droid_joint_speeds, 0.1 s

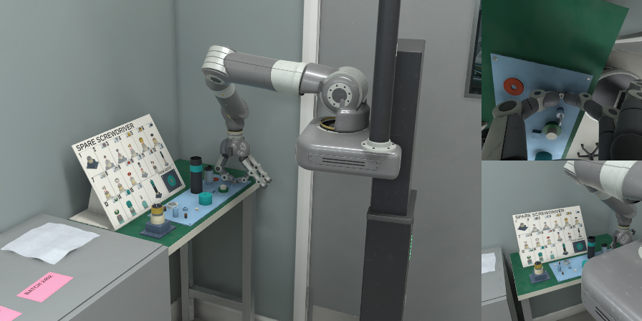R joints 3 81 -53 90 62 62 77, 504 -366 7, 0 0 -100, -100 0 0, 5, tips 0 -15 157, 30 122 160, 0 13 160, -30 122 160. Torso joints 853. Base. Camera -199 1776 899, 29 -90 -34, -95 -30 0

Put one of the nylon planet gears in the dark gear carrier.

[0.00, 0.00, 0.00, 0.00, 0.00, 0.00, 0.00, 0.97, 0.000, -0.012, -0.004, 0.000, -0.012, 0.004, 0.000, 0.000, 0.000, 0.000, 0.000, 0.000, 0.000, 0.000, 0.000, 0.00]
